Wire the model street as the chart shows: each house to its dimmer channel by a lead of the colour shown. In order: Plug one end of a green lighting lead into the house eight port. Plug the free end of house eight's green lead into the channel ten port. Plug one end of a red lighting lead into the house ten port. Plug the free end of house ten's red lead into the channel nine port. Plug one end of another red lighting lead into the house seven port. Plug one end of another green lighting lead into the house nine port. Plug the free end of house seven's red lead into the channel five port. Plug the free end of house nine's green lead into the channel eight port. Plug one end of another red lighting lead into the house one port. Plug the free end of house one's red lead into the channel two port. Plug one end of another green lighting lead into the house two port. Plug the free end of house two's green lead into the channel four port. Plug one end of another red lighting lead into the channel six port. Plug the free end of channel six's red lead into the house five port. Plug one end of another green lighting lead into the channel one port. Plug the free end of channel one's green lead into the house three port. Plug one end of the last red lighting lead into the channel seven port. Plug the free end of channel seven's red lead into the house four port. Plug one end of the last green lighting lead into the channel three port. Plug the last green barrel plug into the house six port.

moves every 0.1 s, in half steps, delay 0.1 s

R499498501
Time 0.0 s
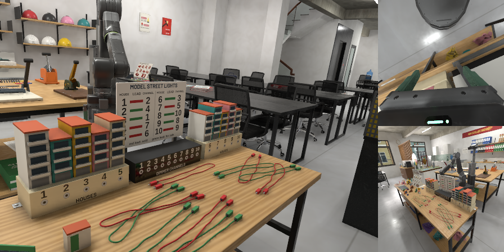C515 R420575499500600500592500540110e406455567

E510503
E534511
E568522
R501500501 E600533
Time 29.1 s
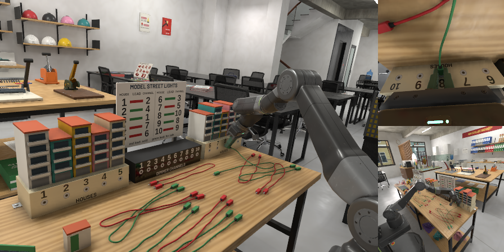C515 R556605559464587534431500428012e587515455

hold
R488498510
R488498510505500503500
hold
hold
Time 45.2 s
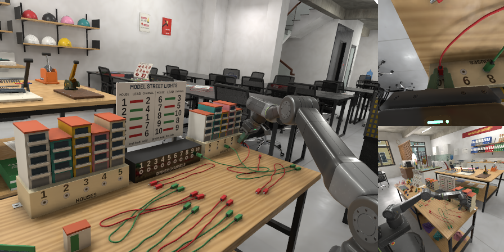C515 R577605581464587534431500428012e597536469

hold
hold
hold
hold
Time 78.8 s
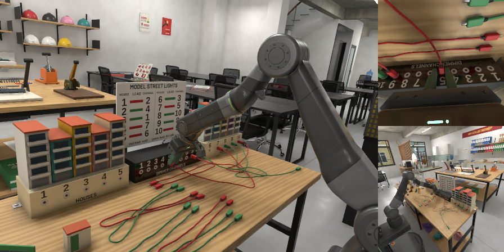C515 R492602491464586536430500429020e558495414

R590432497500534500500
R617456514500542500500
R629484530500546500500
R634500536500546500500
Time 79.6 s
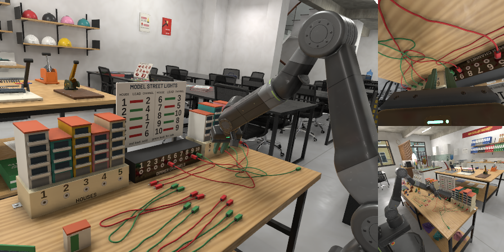C515 R540591499490586550402500480020e579482409

R634502533500546500500
R634502533502546499500
R636502532502548499500
R635502530500548500500
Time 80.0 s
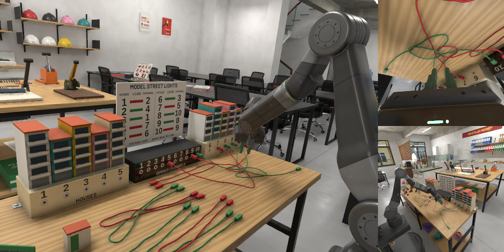C515 R573592508509586550402500518020e589481414

R635500530500546500500
R633500532500546497500
R633502532500546497500
R632506530500546500500
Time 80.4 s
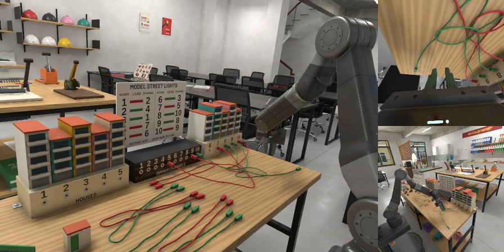C515 R601592514525586543413500550020e596482420

R631510529500546500500
R621516526500542500500
R606522523502536499500
R575520517500526497500
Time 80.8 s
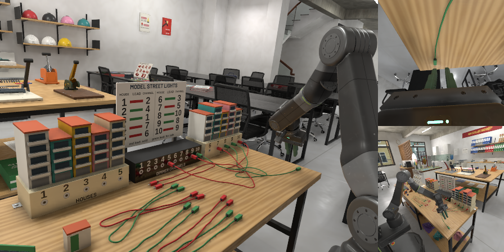C515 R627596520537587534433500574020e604487430

R543514509499516498500
R520504502500508500500
R510502500
hold
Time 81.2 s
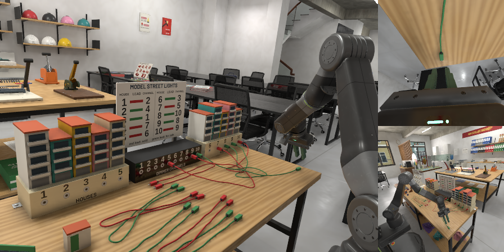C515 R633598522539587530439500579020e606489433

hold
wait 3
R497498497
hold
R497496497
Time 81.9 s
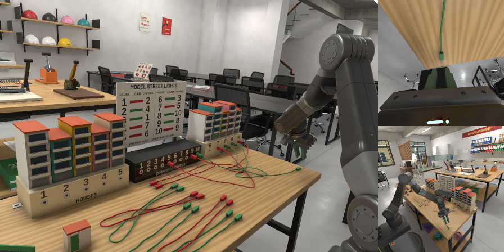C515 R633598522539587530439500579020e606489433

hold
hold
hold
R504522505
R508548509502502499500
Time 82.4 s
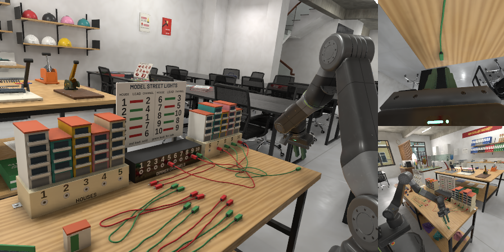C515 R633598522539587531438500579020e606490434

R509560511
R505556506
R503542500
R500528497
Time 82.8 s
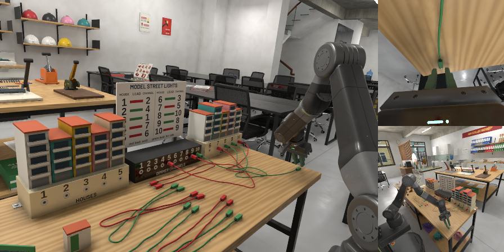C515 R635611524540586530439500579020e606496442

R499512496
hold
R499498498
R499498498501500502480
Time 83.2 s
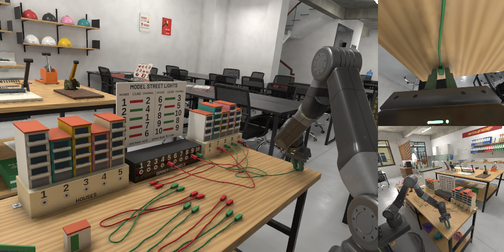C515 R635613524540586531439500579020e606497443

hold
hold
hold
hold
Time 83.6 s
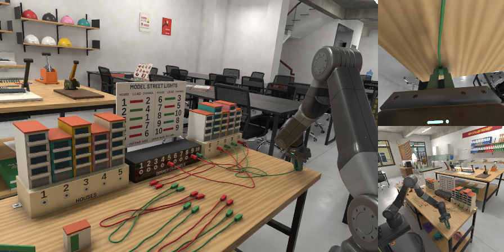C515 R634613524540586531439500579012e606497443

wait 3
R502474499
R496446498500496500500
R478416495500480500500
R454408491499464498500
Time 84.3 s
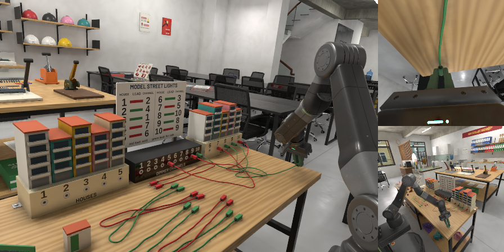C515 R633604524538586533434500576013e606492436

R421428484500456500500
R393460478500452500500
R376484474500452500500
R373494473500452500500
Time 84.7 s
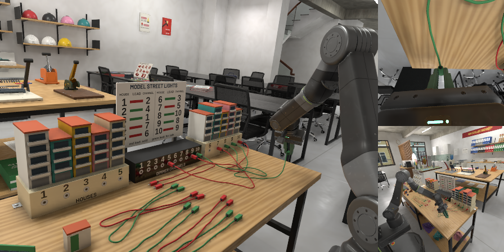C515 R612593520525586544413500549012e601484424

R373498473500452500500
R372500472500452500500
R371500470501452502500
R371498470500450503500
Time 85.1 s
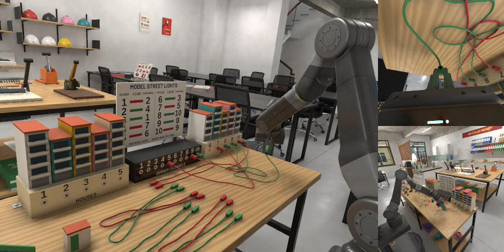C515 R588593515511586550402501520012e595482420

R372498472498450501500
R374500471500452500500
R373500469500452500500
R373498469501452502500
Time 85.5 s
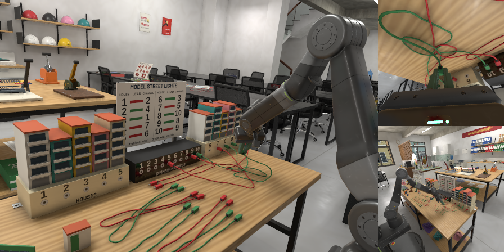C515 R557593508491586550402501480012e586482414

R373498469500452503500
R373500469498452501500
R373506473500452500500
R378518480500452500500
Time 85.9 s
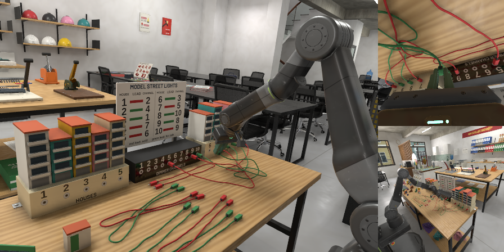C515 R530594503474586544415501447012e577485414

R403536498500458503500
R433552515500468503500
R462548523500482500500
R478530518
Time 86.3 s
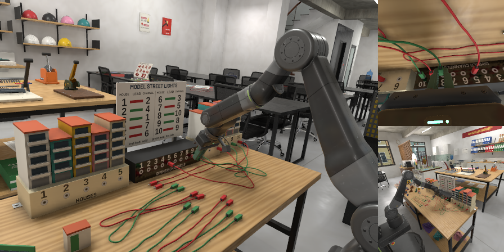C515 R514602504464586536429500429012e570491419

R490512510
R497504505
hold
hold
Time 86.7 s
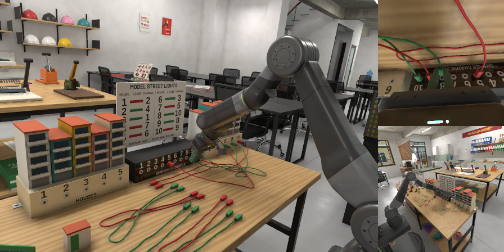C515 R512605506464586536430500429012e567495423

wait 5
R497498503
R491498508497498500500
R488498510
R489498512
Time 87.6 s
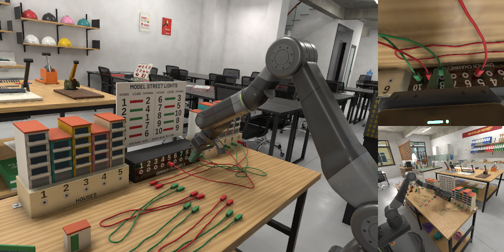C515 R510605508464587534431500428012e566496424

R489498512
R487498513
R485498517
R484500518
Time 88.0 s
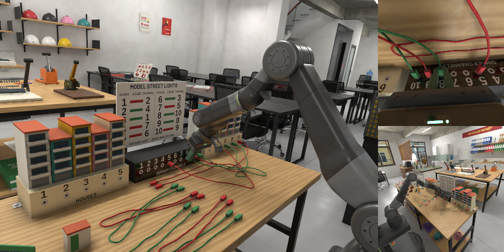C515 R508605510464587533431499428012e565498425

R485500517
hold
R488500514
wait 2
R497500505
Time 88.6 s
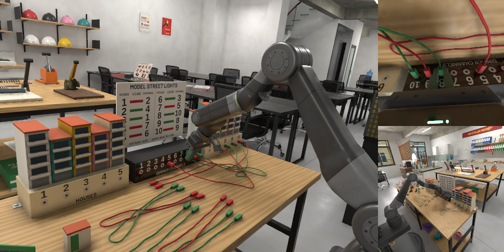C515 R508605510465588533431499428012e564498426

R504500499504500502510
R506500495504500502508
hold
hold
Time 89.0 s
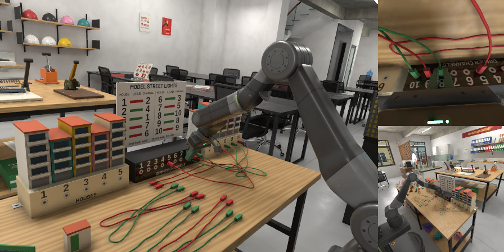C515 R508605510464586535431500428012e565497425

hold
hold
R502494499
R507476492
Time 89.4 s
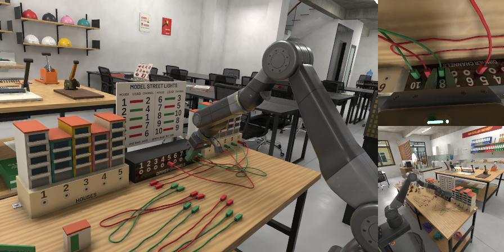C515 R508605510464586535431500428020e565497425

R512456483500496500500
R504438461505470496500
R486434442509440492500
R460454424514420492500
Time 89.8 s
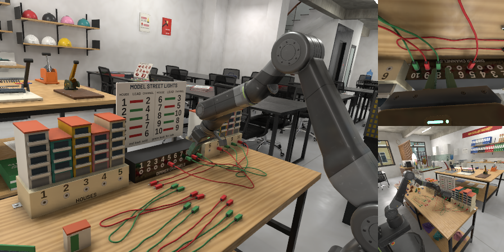C515 R508594502459586529448504415020e570490418

R440482415516410495500
R427500412516408497500
R424506412517408499500
R426514414518408503500
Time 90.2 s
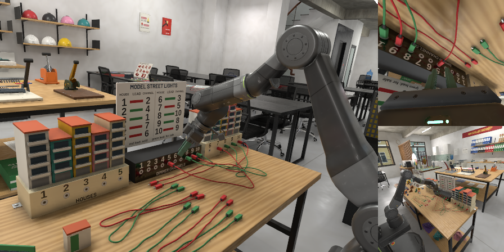C515 R496592487450586512503515401020e569489415

R431518417515412506500
R442518428512424508500
R452518441509438508500
R469512461507458505500
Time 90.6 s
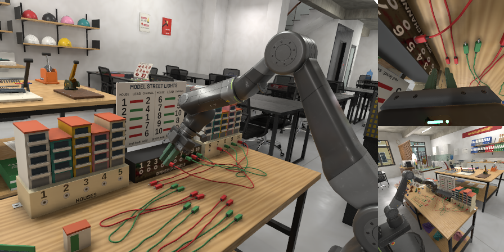C515 R482596471446583490556527422020e563493416

R483508475503476503500
R492502486501488502500
R497502493501494502500
hold
